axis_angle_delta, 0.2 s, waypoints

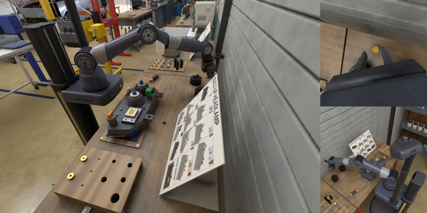R 764 250 926, 30 17 -94, 48 -88 0, 42. Base. Camera 649 -701 1417, -20 76 -63, 97 23 -3

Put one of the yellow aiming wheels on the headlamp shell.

position: 0.3 0.0 -1.2
base: 0.0 0.0 0.0
